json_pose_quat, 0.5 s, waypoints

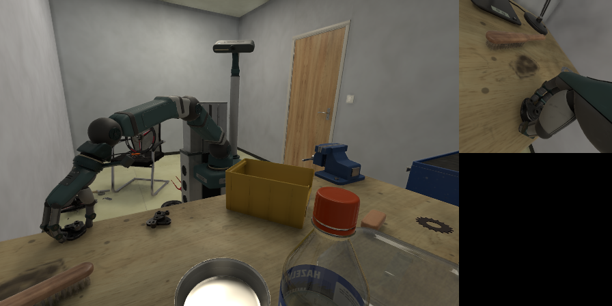R 433 -632 16, 2 1 -100, 46 -89 0, 40, tips 15 17 125, 21 77 125, 5 67 126. Camera 991 -598 326, -79 56 -26, 57 82 3
{"arm": {"position": [0.433, -0.632, 0.016], "rotation": [0.002, -0.971, -0.238, -0.011], "gripper": 0.040, "thumb": [0.015, 0.017, 0.125], "index": [0.021, 0.077, 0.125], "middle": [0.005, 0.067, 0.126]}}

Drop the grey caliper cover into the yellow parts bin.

{"arm": {"position": [0.433, -0.632, 0.015], "gripper": 0.021, "thumb": [0.015, 0.027, 0.123], "index": [0.021, 0.071, 0.124], "middle": [0.004, 0.064, 0.125]}}
